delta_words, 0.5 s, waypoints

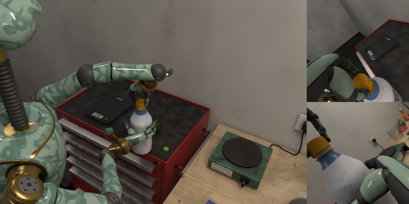R -36 694 823, 10 0 100, 100 0 -10, 81, tips 13 -16 100, 18 89 104, 3 88 105. L -37 588 828, 11 98 14, 86 -2 -51, 30, tips 10 -16 105, 14 -58 105, 3 -58 105. Camera 867, 1 58 81, 100 -2 0

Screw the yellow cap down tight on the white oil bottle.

R right 0t500506503i500501499m500493500 L up 2 near 2 tipaway 0 close 15t505463485i502525490m500513495
